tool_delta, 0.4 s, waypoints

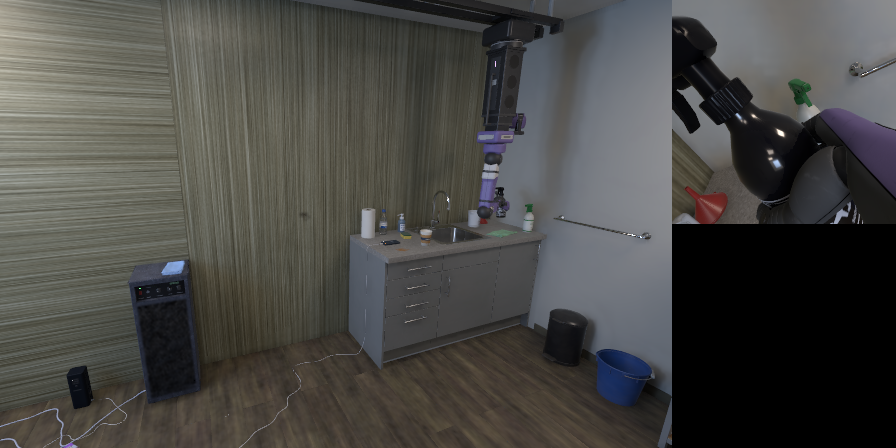R 1388 526 2746, 0 44 90, 100 0 -1, 63, tips 15 12 122, 20 95 121, 4 85 123, -13 89 120, -28 89 104. Base. Camera 772, 0 24 97, 100 0 0

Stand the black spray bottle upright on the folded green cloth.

R461540547500509505485t501525495i501495501m500491499r500496499l499499500 B501500500
